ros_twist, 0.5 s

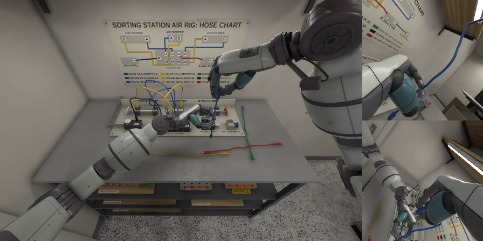R 501 -125 412, 35 9 -93, 30 93 21, 0, tips 19 51 152, 36 70 156, 8 63 152. L 590 -158 190, -33 -92 -20, -91 37 -21, 0, tips 24 -43 135, 28 -66 137, 8 -54 93. Base. Head 0 45. Camera 118 0 665, 71 0 -71, 0 -100 0

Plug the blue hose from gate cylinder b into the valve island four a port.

right_twist: {linear: {x: 0.000, y: 0.000, z: 0.000}, angular: {x: 0.00, y: 0.00, z: 0.00}}
right_gripper: {position: 0.000}
right_thumb: {thumb_x: 0.000, thumb_y: 0.000, thumb_z: 0.000}
right_index: {index_x: 0.000, index_y: 0.000, index_z: 0.000}
right_middle: {middle_x: 0.000, middle_y: 0.000, middle_z: 0.000}
left_twist: {linear: {x: 0.000, y: 0.000, z: 0.000}, angular: {x: 0.00, y: 0.00, z: 0.00}}
left_gripper: {position: 0.000}
left_thumb: {thumb_x: 0.008, thumb_y: -0.046, thumb_z: -0.027}
left_index: {index_x: 0.009, index_y: 0.039, index_z: -0.028}
left_middle: {middle_x: 0.000, middle_y: 0.001, middle_z: -0.013}
cmd_vel: {linear: {x: 0.000, y: 0.000}, angular: {z: 0.000}}
head: {pan: 0.00, tilt: 0.00}
